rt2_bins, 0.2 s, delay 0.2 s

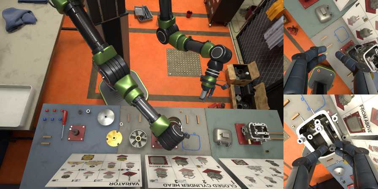R 679 -28 252, 1 1 -100, 56 -83 0, 18, tips 0 -18 145, 12 18 147, -12 17 147. L 626 230 313, 37 1 -93, 32 -94 12, 21, tips 0 20 146, 12 -18 146, -12 -18 146. Base. Camera 740 -253 1080, -34 23 -91, 48 88 4

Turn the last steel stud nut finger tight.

0 128 128 128 128 129 48 249 128 131 128 128 126 128 128 125 128 128 128 128 128 128 128 213 128 128 128 128 128 128 128 128 128 128 128 128
